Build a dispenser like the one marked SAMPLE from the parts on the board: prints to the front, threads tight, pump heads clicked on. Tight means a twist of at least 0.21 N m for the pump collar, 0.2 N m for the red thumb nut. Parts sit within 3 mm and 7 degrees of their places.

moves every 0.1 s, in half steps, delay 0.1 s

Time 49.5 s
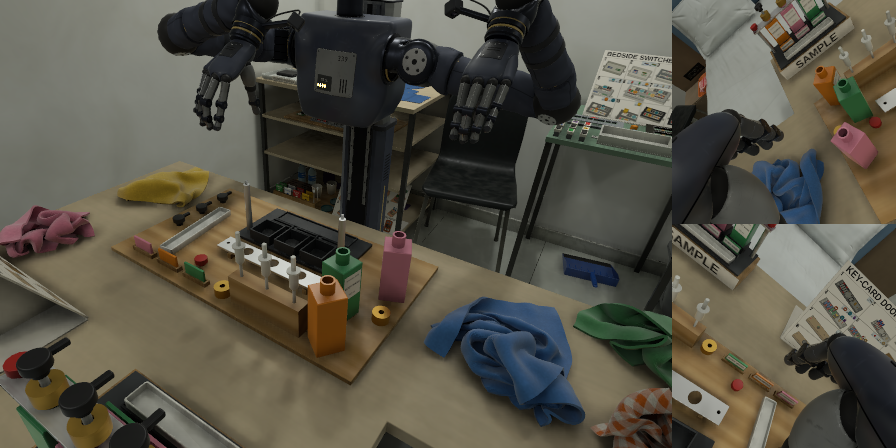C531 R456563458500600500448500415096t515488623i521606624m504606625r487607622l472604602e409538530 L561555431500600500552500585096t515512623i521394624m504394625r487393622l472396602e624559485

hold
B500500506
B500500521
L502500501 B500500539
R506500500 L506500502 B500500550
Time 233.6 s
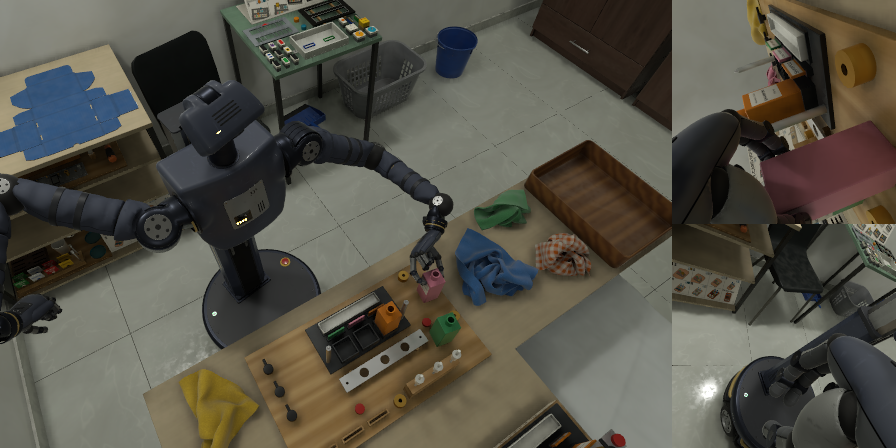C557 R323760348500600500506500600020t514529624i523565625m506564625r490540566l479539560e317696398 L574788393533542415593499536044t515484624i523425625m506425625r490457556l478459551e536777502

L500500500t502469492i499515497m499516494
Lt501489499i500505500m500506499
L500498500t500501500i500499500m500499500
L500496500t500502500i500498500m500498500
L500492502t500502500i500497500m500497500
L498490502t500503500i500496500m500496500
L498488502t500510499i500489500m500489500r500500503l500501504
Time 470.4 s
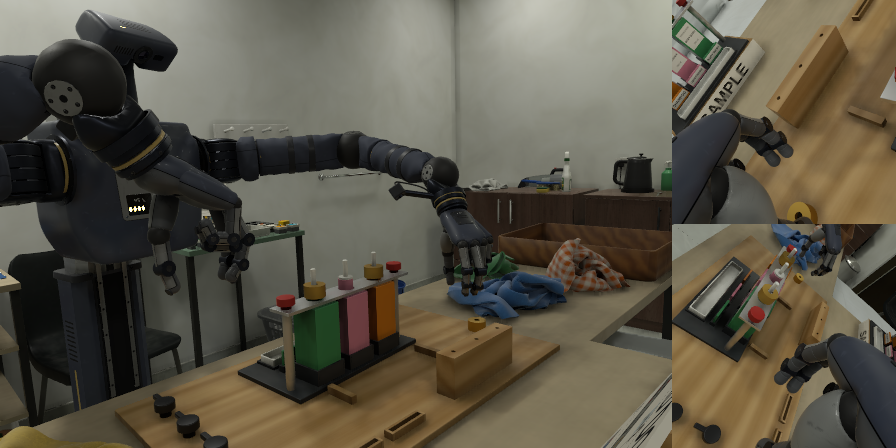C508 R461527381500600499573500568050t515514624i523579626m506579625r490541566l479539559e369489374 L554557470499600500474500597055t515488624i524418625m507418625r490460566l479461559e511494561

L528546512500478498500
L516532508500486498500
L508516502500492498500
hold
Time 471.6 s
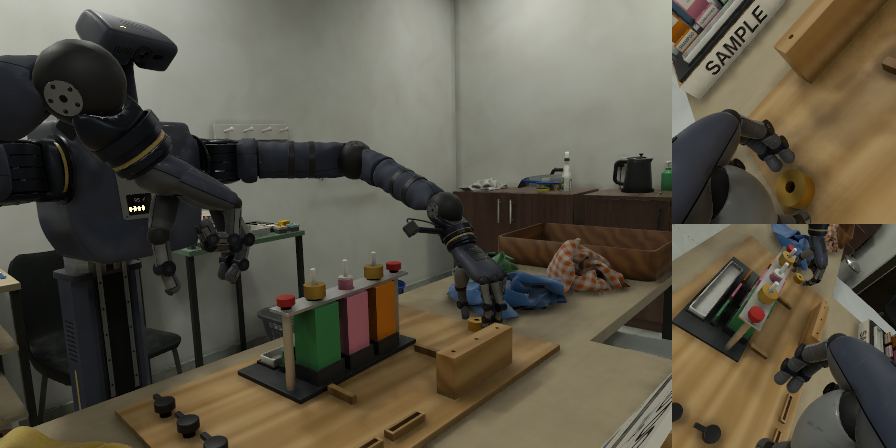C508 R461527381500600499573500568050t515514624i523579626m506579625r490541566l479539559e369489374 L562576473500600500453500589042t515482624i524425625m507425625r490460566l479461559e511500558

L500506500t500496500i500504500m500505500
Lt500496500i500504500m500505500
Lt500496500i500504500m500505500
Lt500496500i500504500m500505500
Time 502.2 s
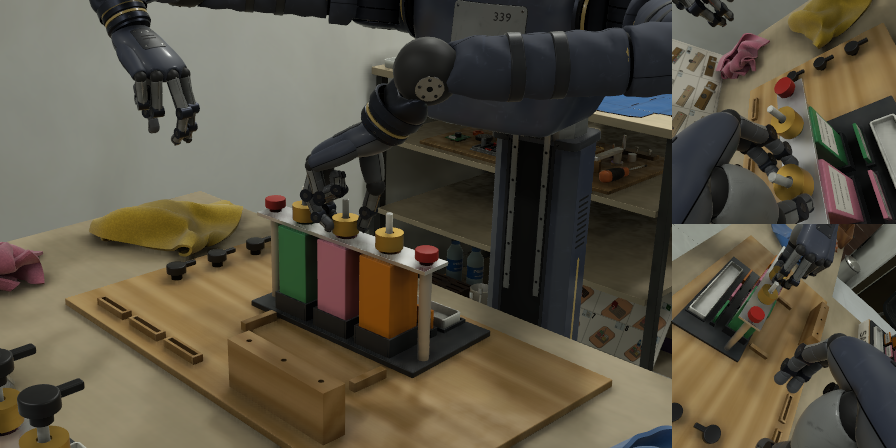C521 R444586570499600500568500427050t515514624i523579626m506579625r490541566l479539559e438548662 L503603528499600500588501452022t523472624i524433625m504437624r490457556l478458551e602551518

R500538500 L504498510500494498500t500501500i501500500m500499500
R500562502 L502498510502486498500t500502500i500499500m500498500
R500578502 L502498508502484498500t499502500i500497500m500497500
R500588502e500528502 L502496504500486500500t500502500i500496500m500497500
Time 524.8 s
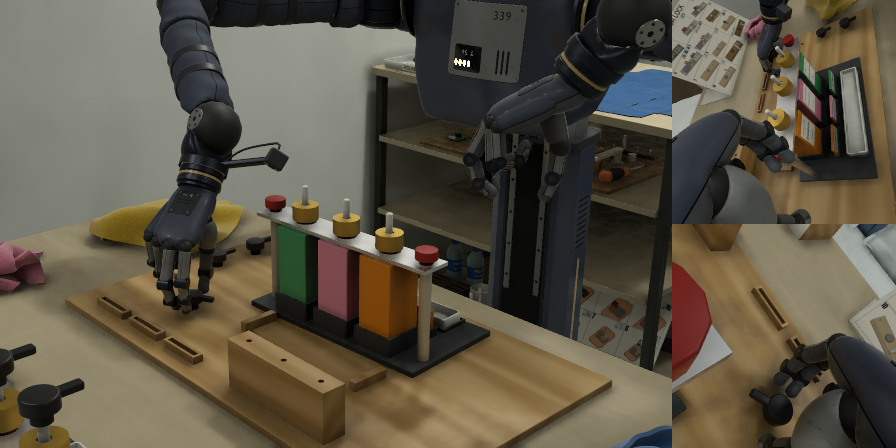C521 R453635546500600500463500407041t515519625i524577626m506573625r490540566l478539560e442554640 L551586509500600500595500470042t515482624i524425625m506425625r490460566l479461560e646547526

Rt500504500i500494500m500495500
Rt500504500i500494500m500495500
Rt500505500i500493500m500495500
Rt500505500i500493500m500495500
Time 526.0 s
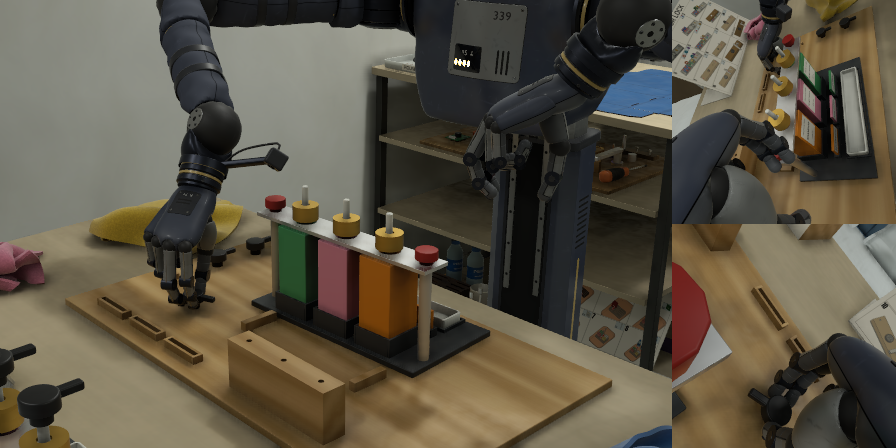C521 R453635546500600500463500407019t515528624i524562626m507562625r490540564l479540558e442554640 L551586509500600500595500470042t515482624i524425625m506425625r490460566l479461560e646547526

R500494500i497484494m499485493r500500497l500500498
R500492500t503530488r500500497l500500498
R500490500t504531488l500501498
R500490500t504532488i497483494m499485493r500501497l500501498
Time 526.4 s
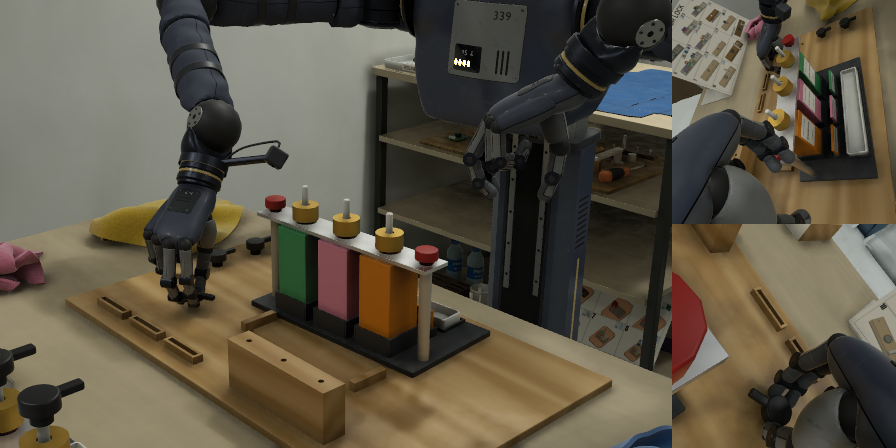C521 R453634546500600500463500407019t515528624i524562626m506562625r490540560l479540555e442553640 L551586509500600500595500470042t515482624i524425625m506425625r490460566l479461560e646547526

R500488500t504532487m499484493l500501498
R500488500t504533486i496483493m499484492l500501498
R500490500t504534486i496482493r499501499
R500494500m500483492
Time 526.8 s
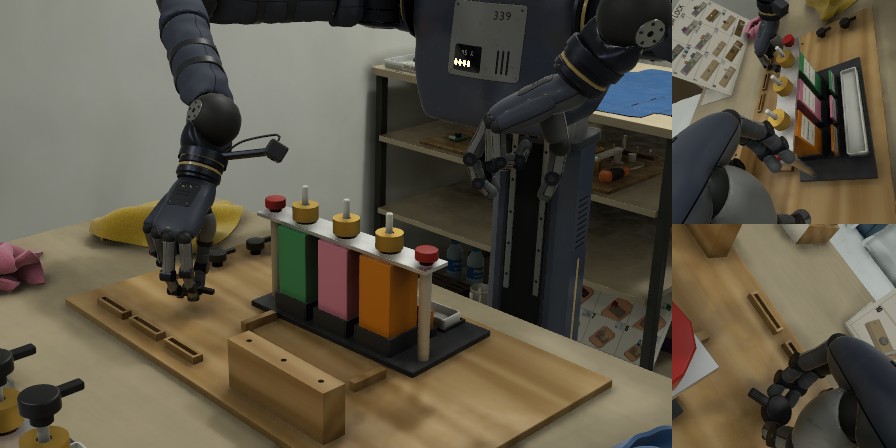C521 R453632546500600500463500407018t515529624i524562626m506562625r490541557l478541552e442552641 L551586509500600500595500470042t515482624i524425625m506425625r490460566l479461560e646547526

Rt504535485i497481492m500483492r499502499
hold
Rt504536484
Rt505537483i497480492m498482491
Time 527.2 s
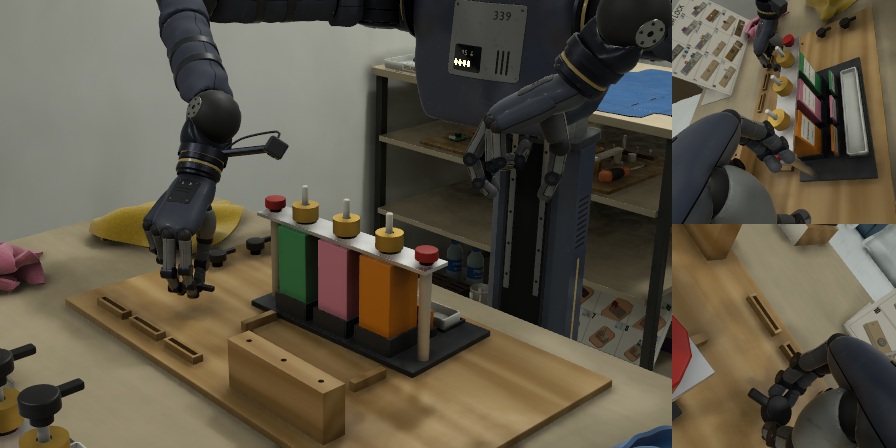C521 R453631546500600500463500407018t515528624i523562625m507562625r490543556l478542551e442552641 L551586509500600500595500470042t515482624i524425625m506425625r490460566l479461560e646547526

R500498502t505538483
R500488502
R502476500500496500500
R504458500500484500500
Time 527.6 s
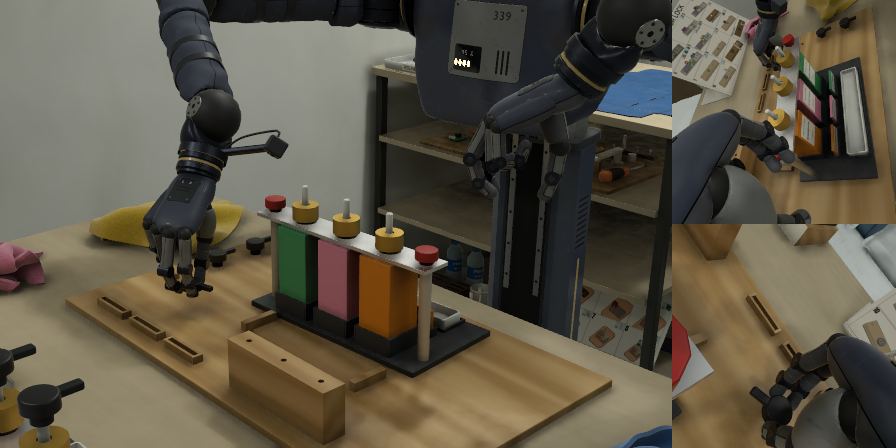C521 R453630546500600500463500407018t516529624i522563626m503560625r489543556l478542551e442551641 L551586509500600500595500470042t515482624i524425625m506425625r490460566l479461560e646547526

R508442500500470500500
R518420498500456500500e500454516
R528406496500444500500t503538483i498479492
R540402494500438500500
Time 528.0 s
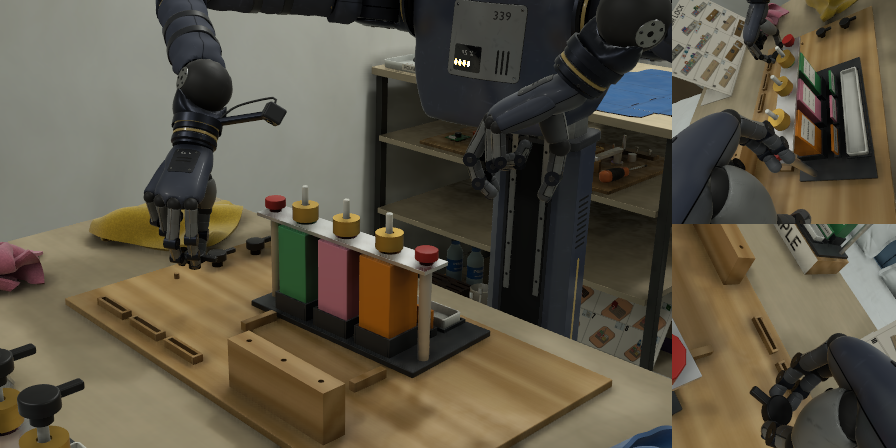C521 R454621546500600500478500403018t516529624i522563626m503560625r489543556l478542551e441545644 L551586509500600500595500470042t515482624i524425625m506425625r490460566l479461560e646547526

R552408492500438500500
R566418492500438500500
R576428490500436498500
R586440488500436498500e514498460
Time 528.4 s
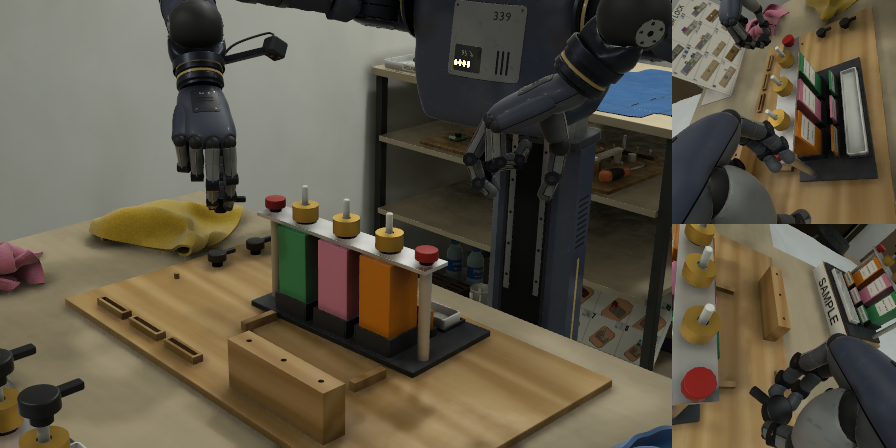C521 R466599544499600499527500404018t516529624i523563626m503560625r489543556l478542551e442540644 L551586509500600500595500470042t515482624i524425625m506425625r490460566l479461560e646547526

R590452488500438500500t502537483i497479491
R584472488500446500500t501535485i497480492m502485493
R570490490502456500500t501531487i498482493m502487494
R544504494502472500500t501531488
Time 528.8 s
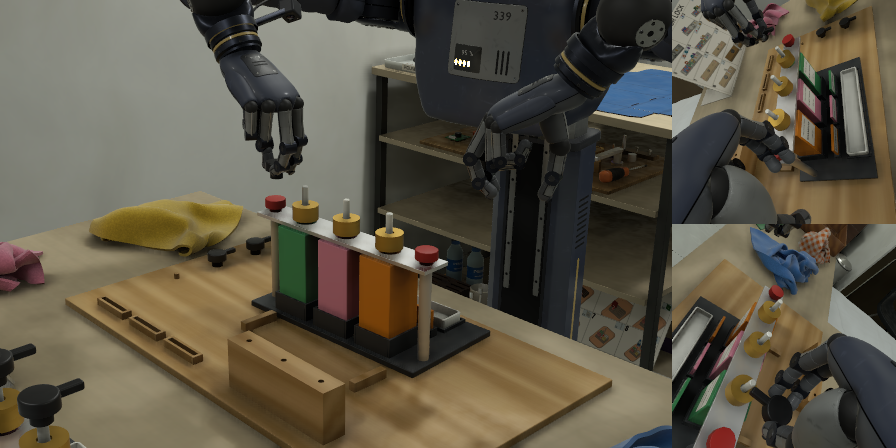C521 R482589542500600499562500422018t515529624i523562626m503560625r489543556l478542551e445541635 L551586509500600500595500470042t515482624i524425625m506425625r490460566l479461560e646547526

R522514498500484498500
R508512500t503532487m500484492
Rt505532486
Rt506533486
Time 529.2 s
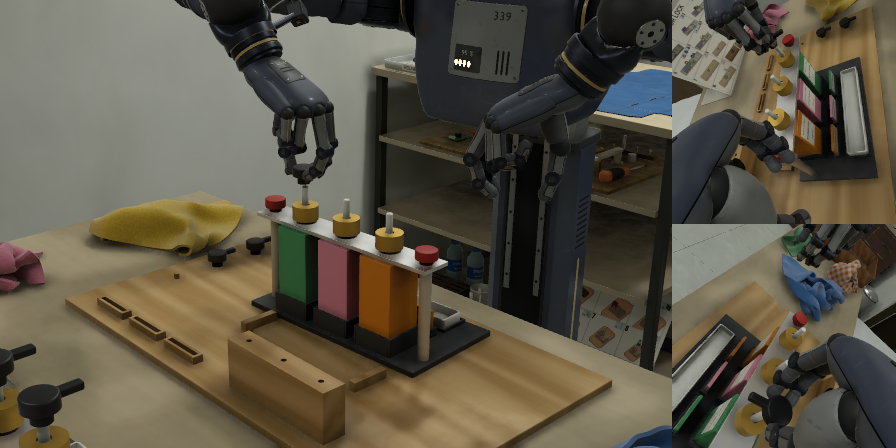C521 R490590541501600500576500435018t512529624i525561625m506562626r489543556l478542551e447543630 L551586509500600500595500470042t515482624i524425625m506425625r490460566l479461560e646547526

Rt506534486i495483493m499483492
R500500502500502500500t507535485i495482493
R502500502500516502500t507536484m499482491
R502500502498526502500i497481492e496474518
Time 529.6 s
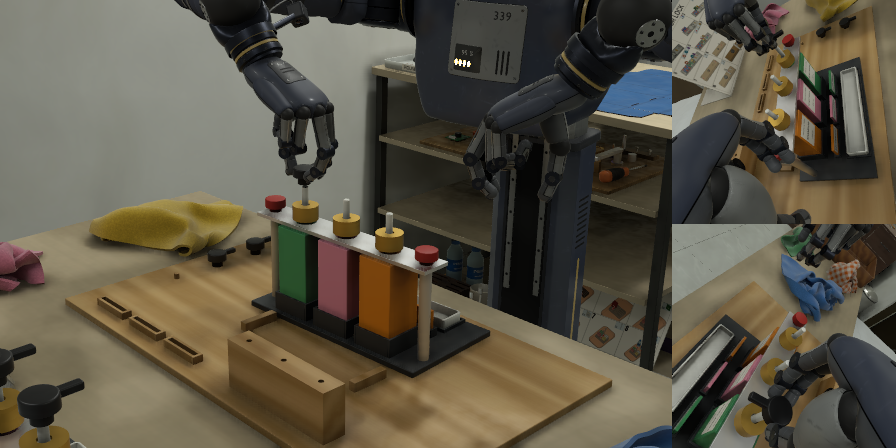C521 R491590541501600500576499435018t512529624i524562625m506562626r489543556l478542551e447543630 L551586509500600500595500470042t515482624i524425625m506425625r490460566l479461560e646547526

R502500502498520502500t507537484i497480492m499481491
R502504502t507538483
R500506500500502500500
R498508498
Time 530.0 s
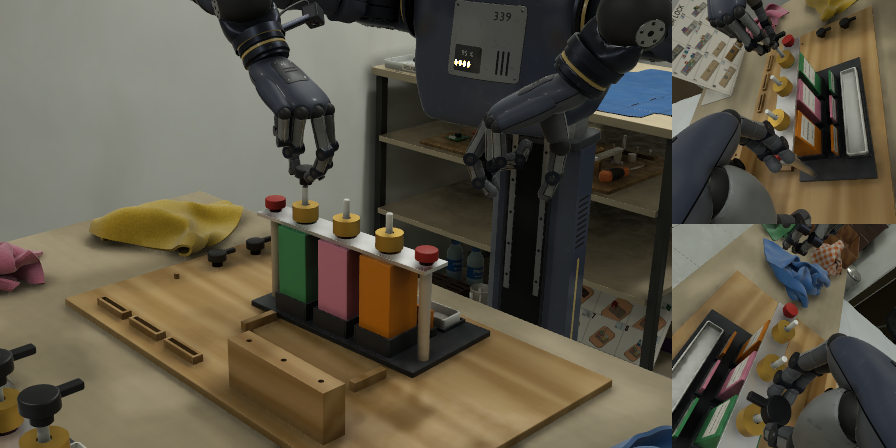C521 R491591541499600499567500425018t513529624i525561625m509562626r489543556l478542551e447540632 L551586509500600500595500470042t515482624i524425625m506425625r490460566l479461560e646547526

R500506500
R502508502t508538482
hold
R500506500
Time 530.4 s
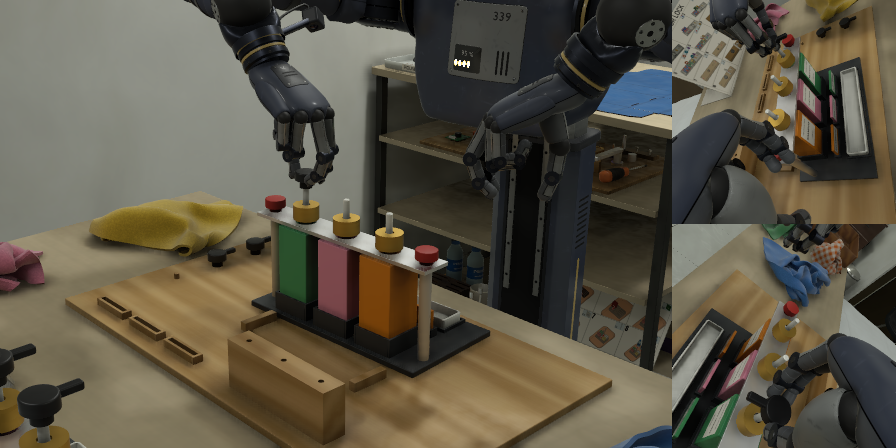C521 R491592541499600499566500425018t514529624i525561625m509562626r489543556l478542551e447540632 L551586509500600500595500470042t515482624i524425625m506425625r490460566l479461560e646547526

hold
hold
R500510500
R500518500
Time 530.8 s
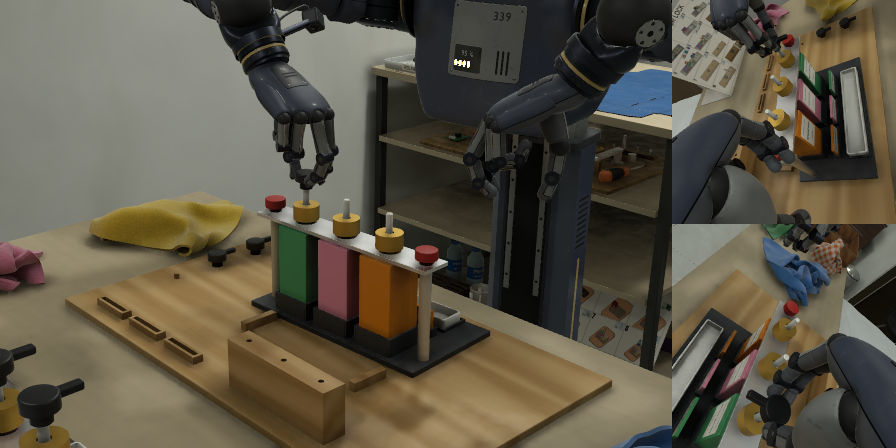C521 R491592541499600499566500425018t515529624i525562626m509562625r489543556l478542551e447541632 L551586509500600500595500470042t515482624i524425625m506425625r490460566l479461560e646547526

R500522500
R500524502
Rt508538482i495480491m496481490
R500522502
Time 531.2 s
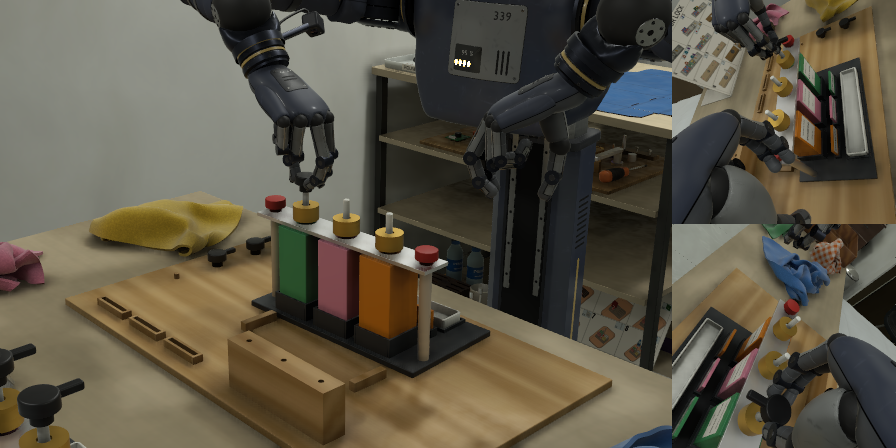C521 R491593541499600498566499425018t515528624i525562625m509562625r489543556l478542551e446541632 L551586509500600500595500470042t515482624i524425625m506425625r490460566l479461560e646547526

R500514500
Rm501485493
R500512500502498500500
R502510500502486500500
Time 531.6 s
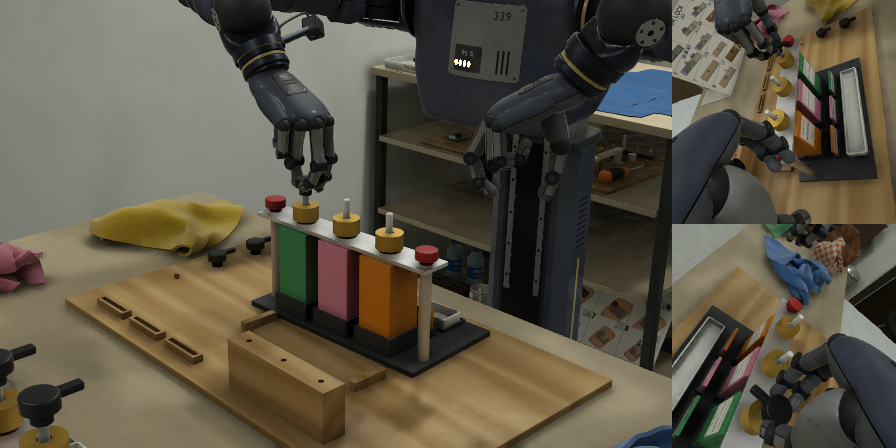C521 R491594541499600498566499425017t518529624i522563625m503559624r489543556l478542551e446542632 L551586509500600500595500470042t515482624i524425625m506425625r490460566l479461560e646547526

R502508500502474500500t503538483i498478491
R502504500500466500500
R502502500500468500500t500537483i498477491m502487494
R502502500500478500500
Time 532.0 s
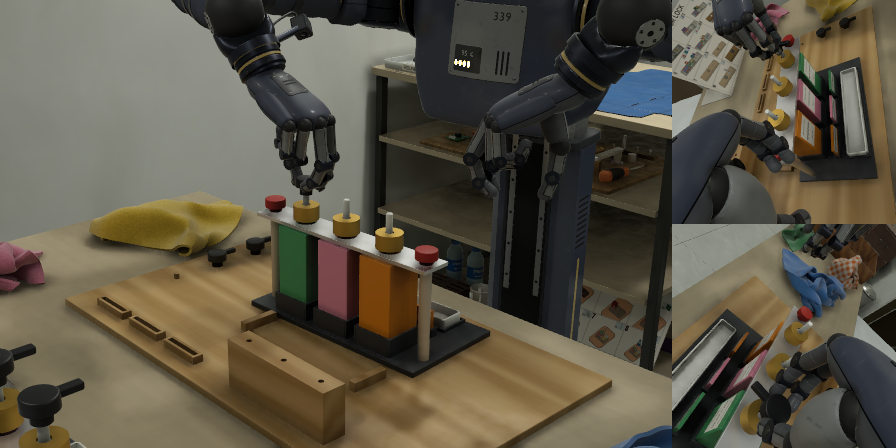C521 R491594541499600499577500437017t521529624i523563625m504558624r489543556l478542551e447545630 L551586509500600500595500470042t515482624i524425625m506425625r490460566l479461560e646547526

Rt498537483
hold
hold
R502502500502500500500t499520494i496489497m499492497
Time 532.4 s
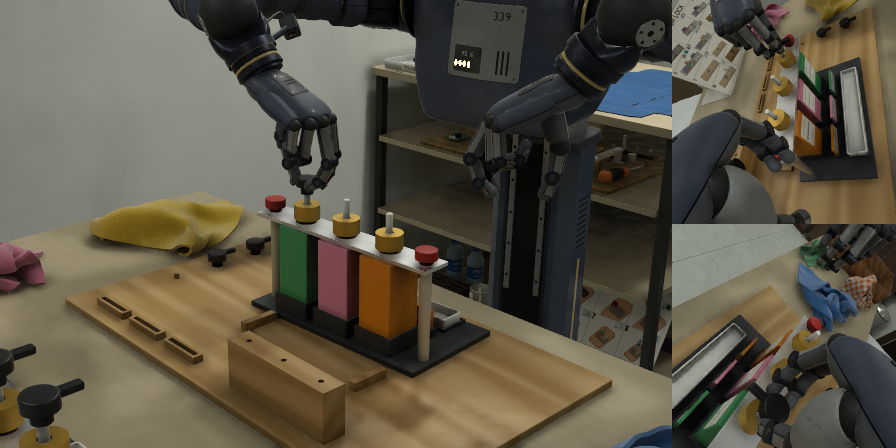C521 R491594541500600498583499444017t520529624i526562625m506559625r489543556l478542551e448547628 L551586509500600500595500470042t515482624i524425625m506425625r490460566l479461560e646547526

R502500500t501500500i499500500m500499500
Rt501499500i500501500m500501500
R500498500t501498500i501503500m500502500
R500490502t501498499i501504499m500504499
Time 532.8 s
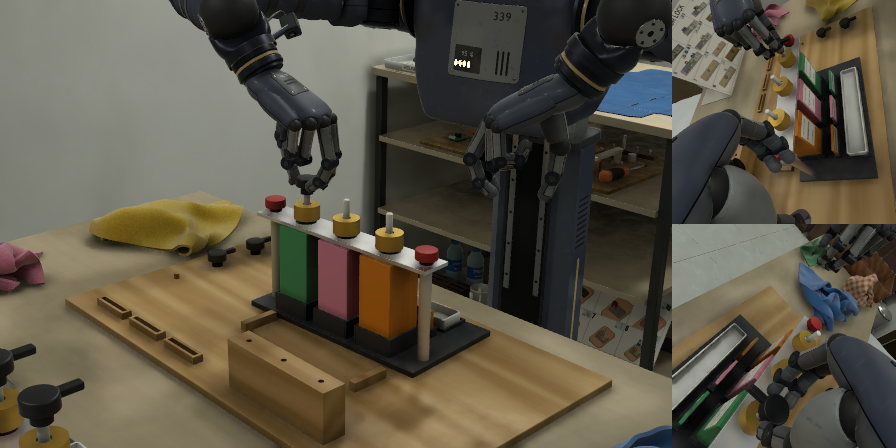C521 R491594541500600499583500444020t520527625i526564626m506560625r489543556l478542551e448547628 L551586509500600500595500470042t515482624i524425625m506425625r490460566l479461560e646547526

R498478504t499494500i500507500m500509500r500499502l500499501e500482504
R490466514500502500500t497487500i499514500m500517500r501497503l500500503
R476464530500504500500t496490500i498511500r500499505l500499504
R454480554500506500500r500499503
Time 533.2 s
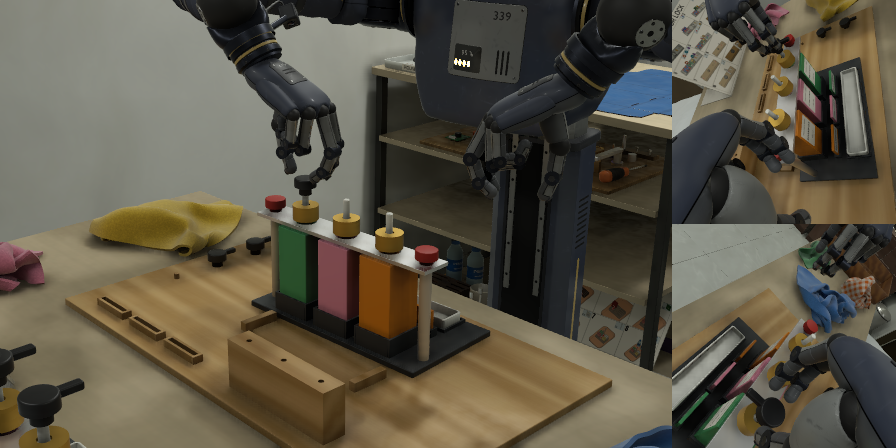C521 R491591542500600499583500444032t520522624i526570626m506568625r490542557l478541552e448544629 L551586509500600500595500470042t515482624i524425625m506425625r490460566l479461560e646547526

R438502572500508500500t498499500r500500502l501497504
R432524580500510500500i499501500r500500502l501498503e466514592
R434538578502510498500i499500500r500500502l501499503e472518592
R438548572502508498500t499500500r500500502e480520582
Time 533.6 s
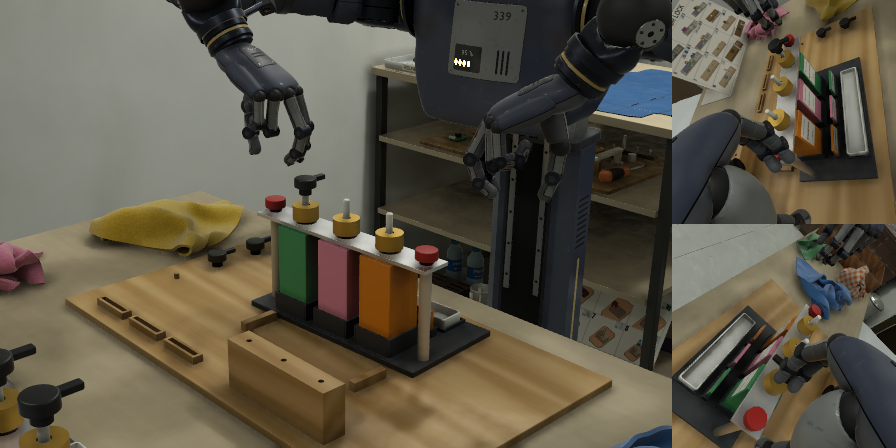C521 R479589556499600499579500439050t516514624i524579625m506579625r490541562l478539557e441545645 L551586509500600500595500470042t515482624i524425625m506425625r490460566l479461560e646547526

R442558568502508500500r500500502
R446568564500510500500r500500502l500500501
R450576558500510500500r500500502
R456586550502508500500
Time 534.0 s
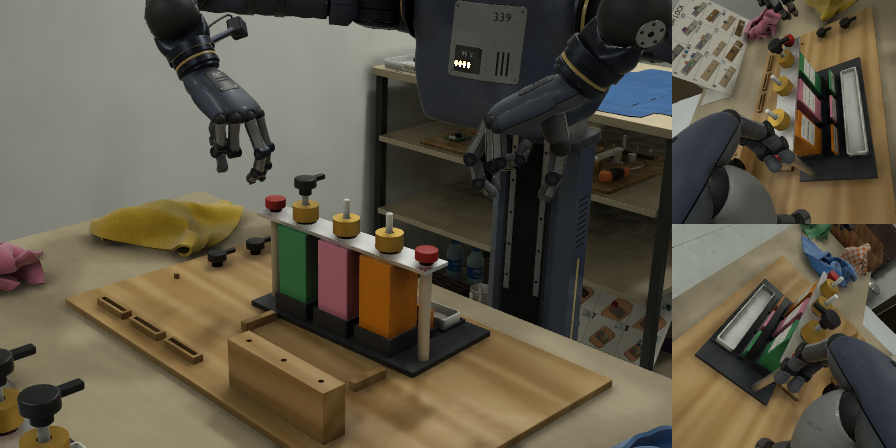C521 R466601570500600499575499434050t515514624i524579625m506579625r490541564l479539559e437550663 L551586509500600500595500470042t515482624i524425625m506425625r490460566l479461560e646547526

R466590542502508500500e500528540
R476586530500508502500
R484574520500508502500
R490556512
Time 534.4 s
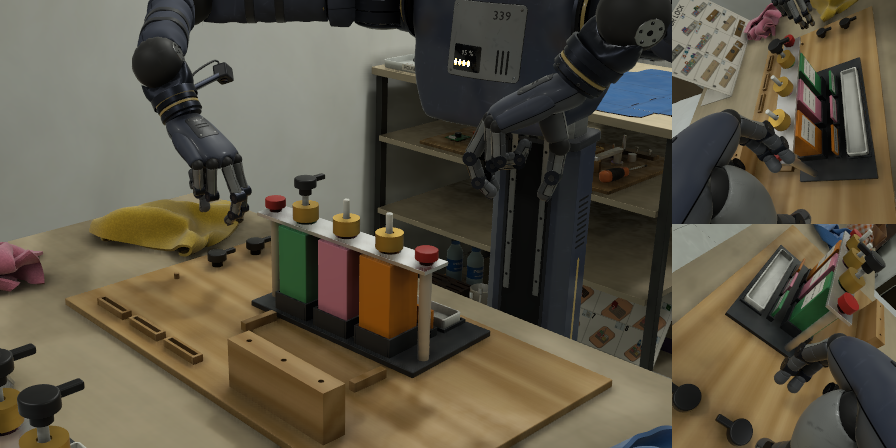C521 R458620580500600500571500429050t515514624i524579625m506579625r490541565l478539560e437557672 L551586509500600500595500470042t515482624i524425625m506425625r490460566l479461560e646547526

R494538506500504500500
R498518502
R500506500
hold
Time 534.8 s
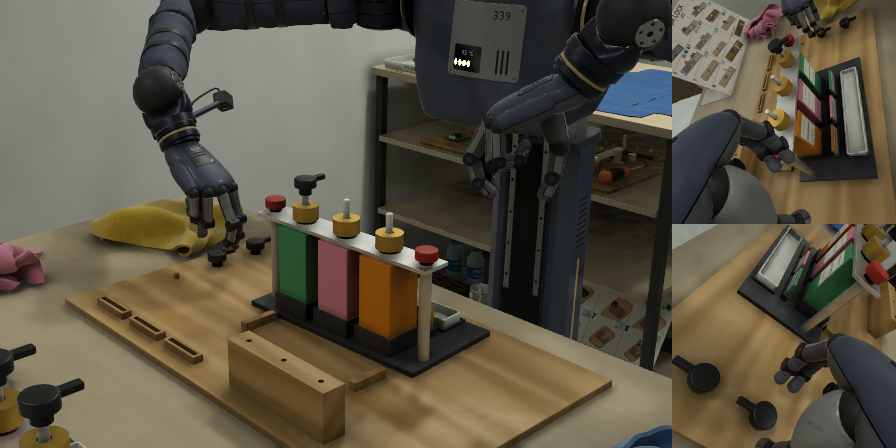C521 R457629581500600500568500427050t515514624i524579625m506579625r490541565l478539560e437560673 L551586509500600500595500470042t515482624i524425625m506425625r490460566l479461560e646547526

hold
R502510502t500505500i500495500m500496500
R502520502500502500500
R502526504500504500500t500505500i500495500m500496500
R500524502t500504500i500495500m500496500
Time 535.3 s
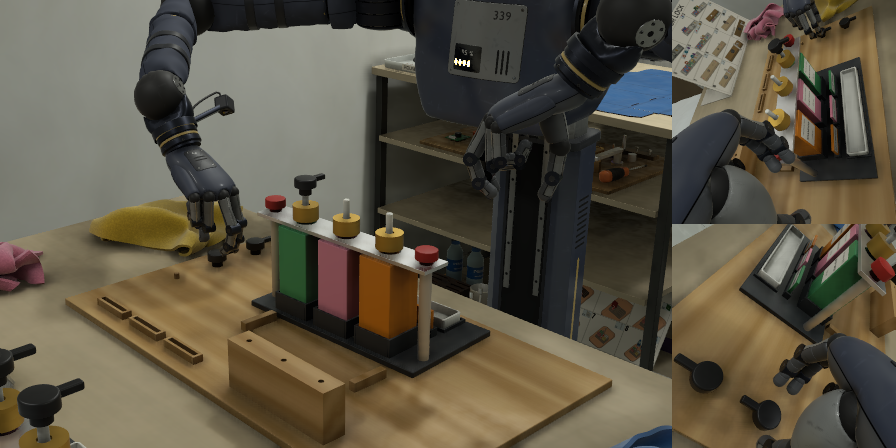C521 R457631582500600500568500427044t515517624i524575625m506576625r490541565l478539560e437561673 L551586509500600500595500470042t515482624i524425625m506425625r490460566l479461560e646547526

R500518502t500504500i500495500m500496500
R500512500t500504500i500495500m500496500
Rt500504500i500495500m500496500
Rt500504500i500495500m500496500
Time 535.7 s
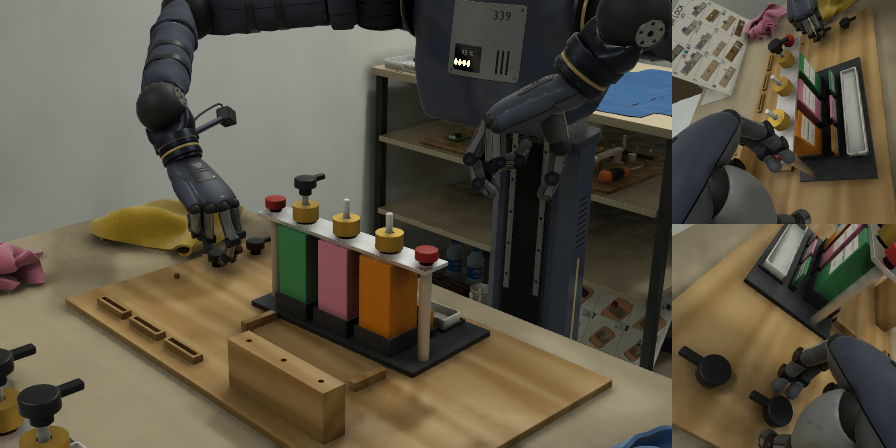C521 R457635582500600500567500426033t515522624i524569625m506572625r490541565l478539560e438563673 L551586509500600500595500470042t515482624i524425625m506425625r490460566l479461560e646547526

Rt500504500i500495500m500496500
Rt500504500i500495500m500496500
Rt500505500i500495500m500496500
R500500500t500502500i500499500m500496500
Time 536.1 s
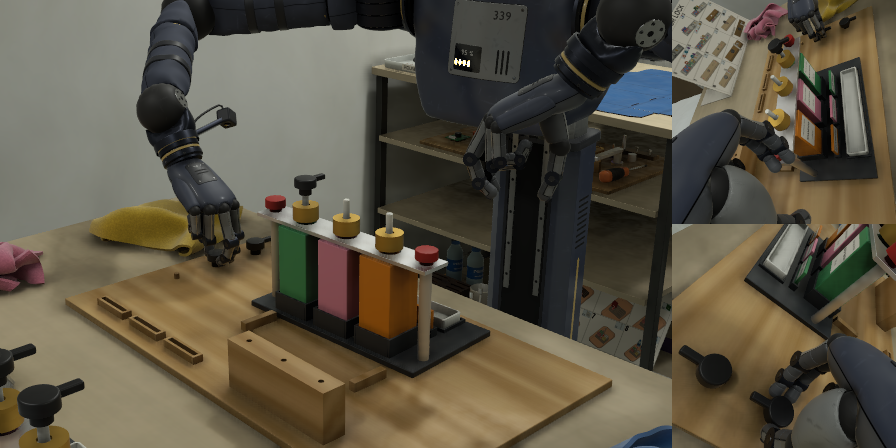C521 R457635582500600500567500426024t515526625i524564626m506567625r490541565l478539560e438563673 L551586509500600500595500470042t515482624i524425625m506425625r490460566l479461560e646547526

Ri500498499m501500500
Rt501515495i499491497m500494497r500500499l501500499
Rt503529490i498485495m499488495r500500497l501500497
Rt504533486i497483493m499485493
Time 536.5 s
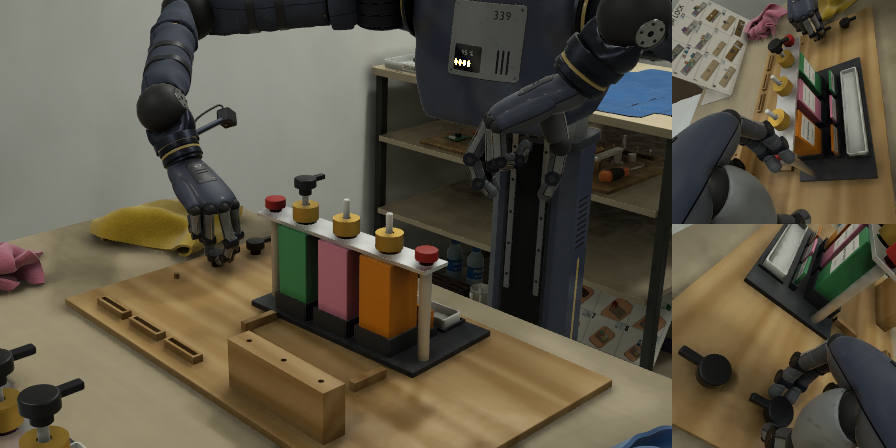C521 R457635582500600500567500426022t515527625i524563625m506565625r490541565l478539560e438563673 L551586509500600500595500470042t515482624i524425625m506425625r490460566l479461560e646547526

R500498500r500500497l501500497
R500488500t503532486i496482493m500484493r500500497l501501497
R500474498e498482500
R504456496t504533486r500500497l500500498
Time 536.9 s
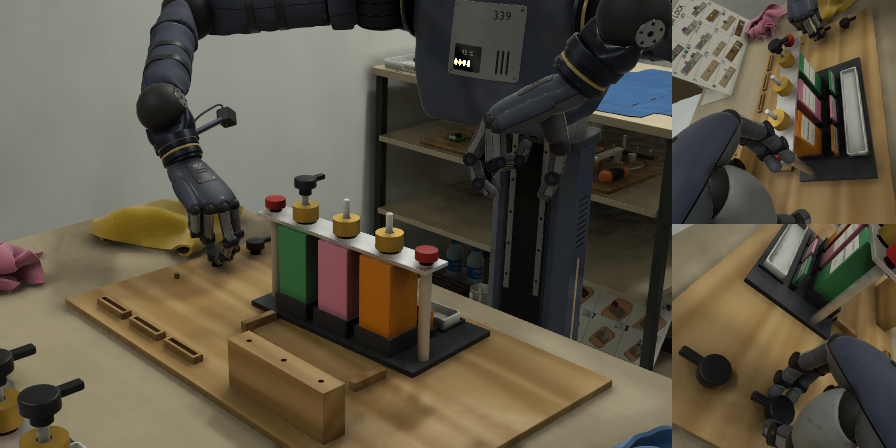C521 R457635582500600500567500426017t515530624i525561625m506565625r490541562l479539556e438563673 L551586509500600500595500470042t515482624i524425625m506425625r490460566l479461560e646547526

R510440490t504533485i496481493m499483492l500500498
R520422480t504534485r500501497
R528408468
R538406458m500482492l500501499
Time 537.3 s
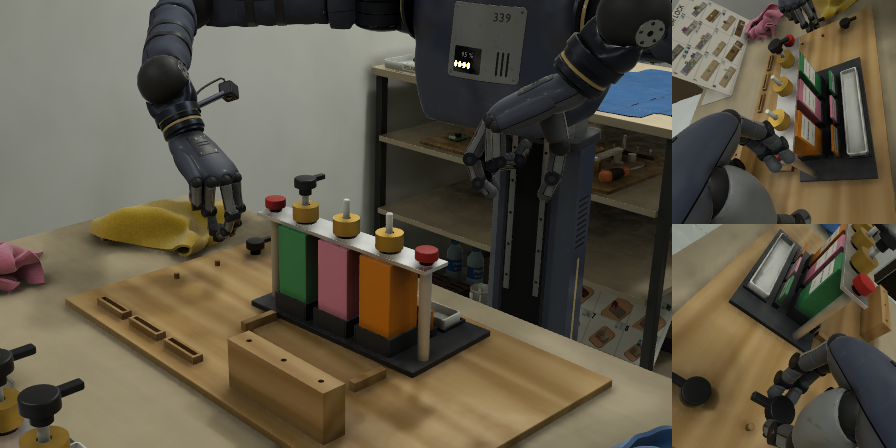C521 R459625580499600500567500426017t515530624i524561625m505565625r490540558l479539553e437558673 L551586509500600500595500470042t515482624i524425625m506425625r490460566l479461560e646547526

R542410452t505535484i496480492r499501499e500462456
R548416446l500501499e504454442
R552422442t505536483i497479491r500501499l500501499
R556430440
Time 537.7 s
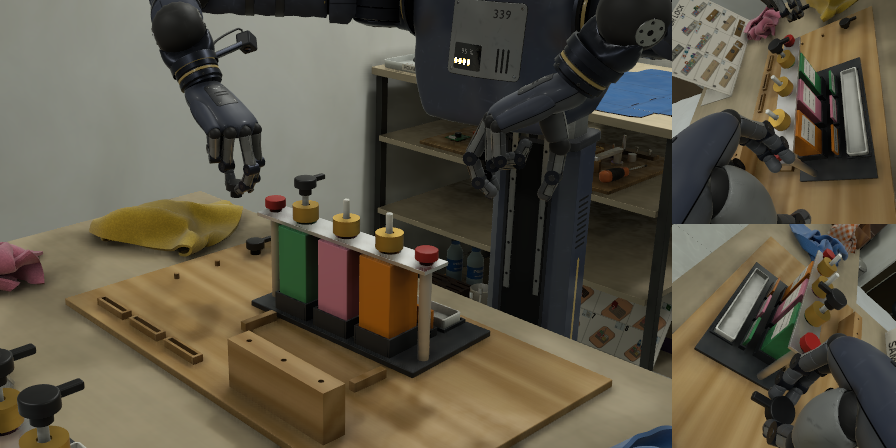C521 R467605571499600500567500426017t515530624i523561626m505564625r490542557l479541552e437549663 L551586509500600500595500470042t515482624i524425625m506425625r490460566l479461560e646547526

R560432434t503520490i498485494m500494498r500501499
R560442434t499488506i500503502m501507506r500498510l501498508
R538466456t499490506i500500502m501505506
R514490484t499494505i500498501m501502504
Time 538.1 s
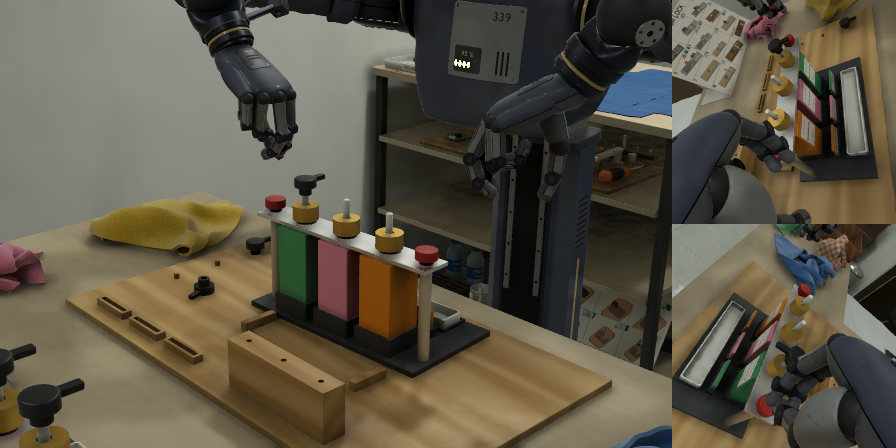C521 R479590558499600500567501426000t516549619i524553624m506551620r490542556l478541551e441542648 L551586509500600500595500470042t515482624i524425625m506425625r490460566l479461560e646547526

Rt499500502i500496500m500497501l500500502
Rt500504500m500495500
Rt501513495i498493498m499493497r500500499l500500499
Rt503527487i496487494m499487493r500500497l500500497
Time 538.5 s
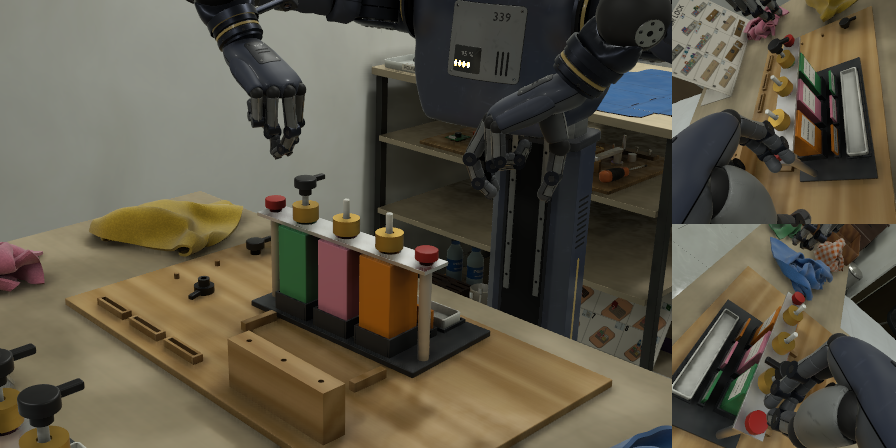C521 R482587554500600500567500426000t515541625i524551625m506553626r490540566l479539559e441542646 L551586509500600500595500470042t515482624i524425625m506425625r490460566l479461560e646547526

Rt504528486i496486494m499488492r500500498l501500498
Rt502519491i497492497m498488492r500500498
Rt500502499i499509503m496490488
Rt500472504i499534504m498488472r500500501
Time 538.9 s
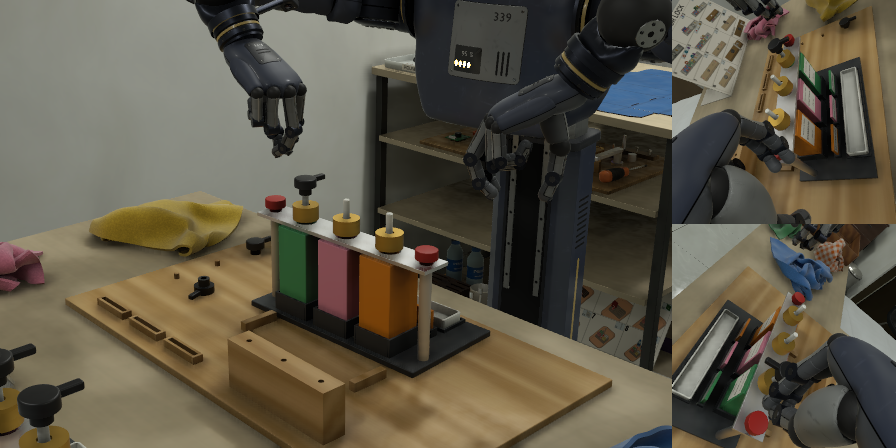C521 R482587554499600500567500426000t516546623i525550625m506550624r490540564l479539557e441542646 L551586509500600500595500470042t515482624i524425625m506425625r490460566l479461560e646547526

Rt498455503i495548499m500493463r500500502l500500501
Rt498455501i493542496m500503466l500500502
Rt500468497i493524495m501506481r500500502
Rt501481496i496509497m501503492l500500502
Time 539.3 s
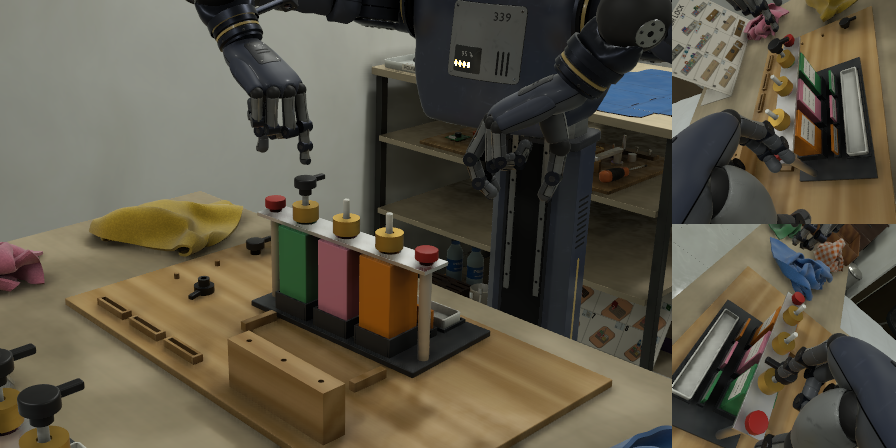C521 R482587554500600500567500426048t514506627i520597627m505541583r490540565l479539558e441542646 L551586509500600500595500470042t515482624i524425625m506425625r490460566l479461560e646547526

Rm501501497l500500501
Rt500501500i499498500m501500498
R490500506496498504500t500511501i499491501
R474502514490496508500t500514501i499488500
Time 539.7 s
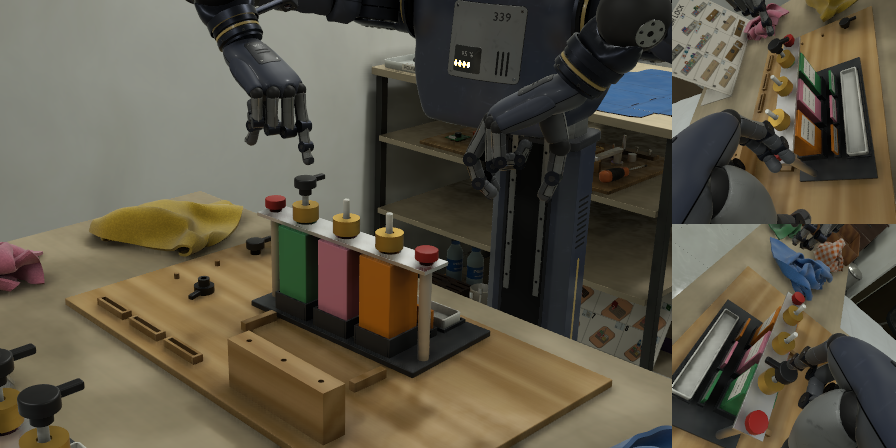C521 R482587554500600500567500426069t515489623i516602625m506544575r490540566l479539560e441542646 L551586509500600500595500470042t515482624i524425625m506425625r490460566l479461560e646547526

R452510526482494514500t500512500
R436522534476490520500t500511500i500496498
R430536534472488522500t499512500i500492499
R434548530470488524500t500513500i500487500e490530574
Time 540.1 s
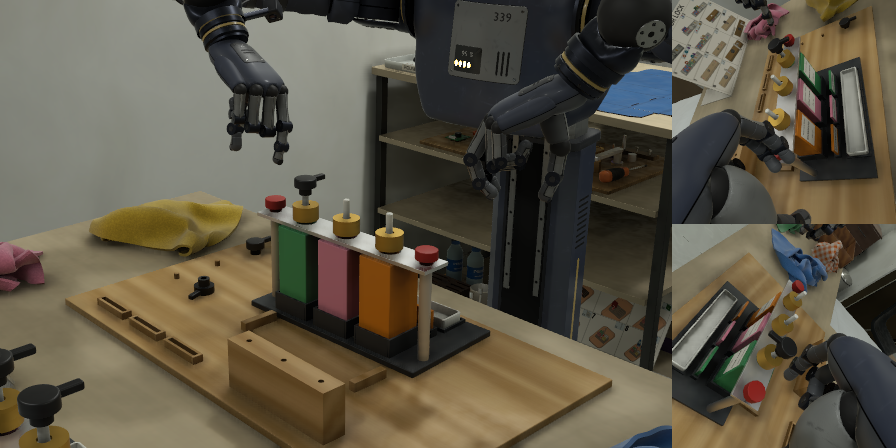C521 R473590558490599488570498429046t515505624i515590625m506544574r490540566l479539560e439545656 L551586509500600500595500470042t515482624i524425625m506425625r490460566l479461560e646547526

R442560522468488526500t500511500i500487500
R450570516468486526500t501500500i500498500
R458578512470486524500t501511498i502488498m500500498r500500498l500500499
R466584506470488524500t500502500i500496500m500499500r499500500l500499500
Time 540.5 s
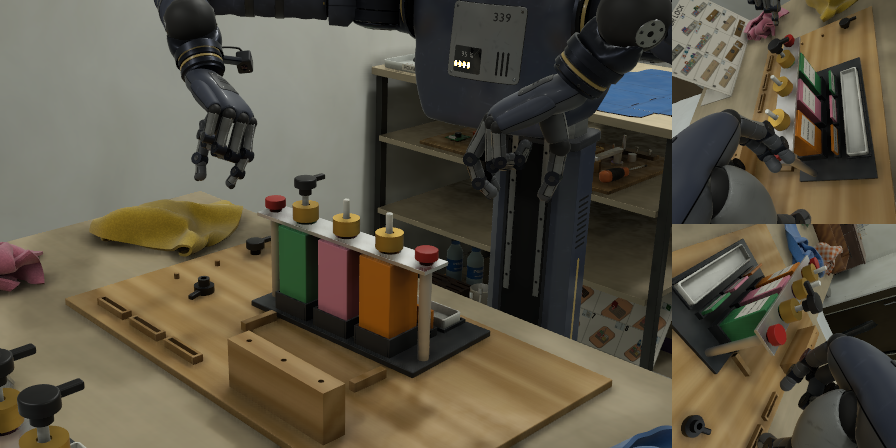C521 R459601562475590464577496437028t515518625i515577625m506544574r490540566l479539560e437553670 L551586509500600500595500470042t515482624i524425625m506425625r490460566l479461560e646547526

R480588500468488526500t499503500m500500501l500500501
R492590496468488526500t500509499i500492499m500499500r500500499l500500499e504540514
R500582492470488522500t500499500i500501500m500501500r501500500l500500499e504538504
R506570490474490520500t500498500i500502500m500500501l501500500e504538496
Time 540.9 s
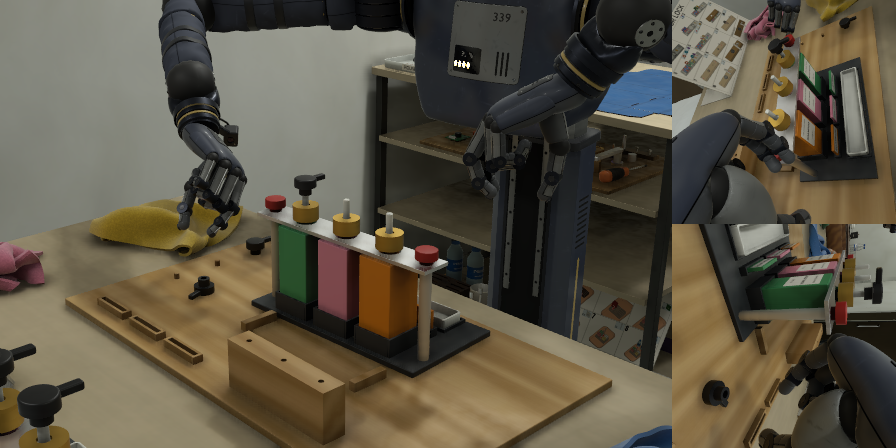C521 R454619562464573442583498445018t515524624i515570625m506543574r490540566l479539560e438562676 L551586509500600500595500470042t515482624i524425625m506425625r490460566l479461560e646547526

R510554492480492516500r500500501l500500501
R512538492486494512500
R508522496492498506500
R504508498496498502500
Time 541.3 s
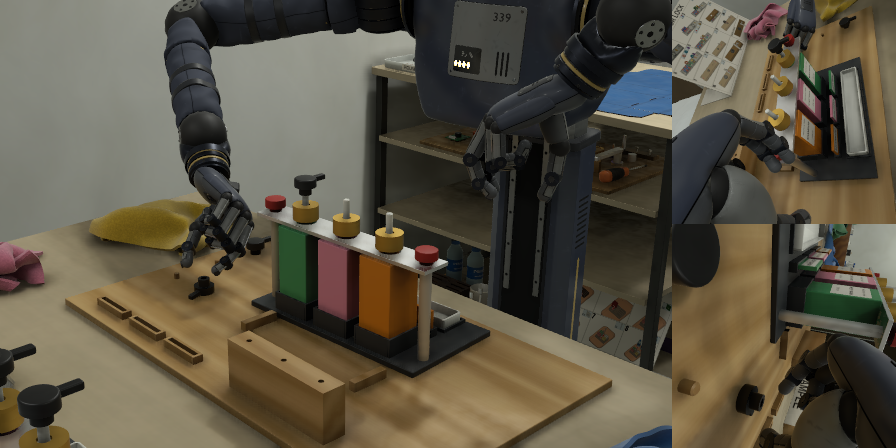C521 R456631559460559430587500450021t515522624i515572625m506543575r490540566l478539560e439571675 L551586509500600500595500470042t515482624i524425625m506425625r490460566l479461560e646547526

hold
hold
R502510502
R504516504500502500500
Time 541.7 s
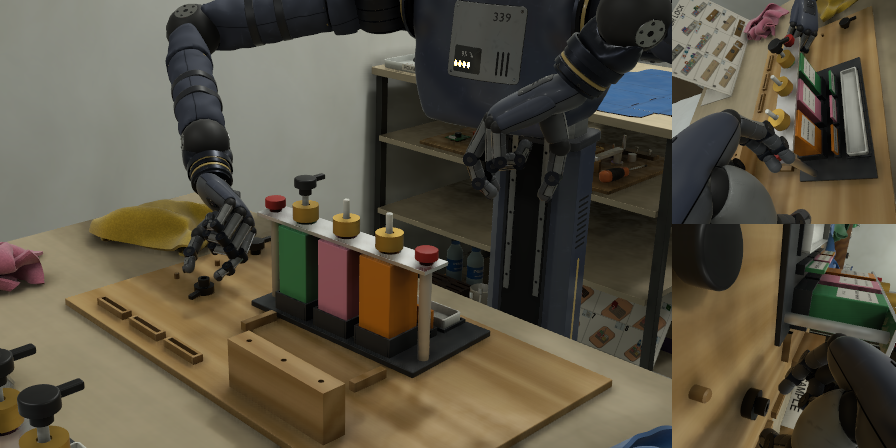C521 R456632559460557428587500451021t515522624i515572625m506543575r490540566l478539560e439571675 L551586509500600500595500470042t515482624i524425625m506425625r490460566l479461560e646547526

R502520504
R500520502
R500514500
R500512500
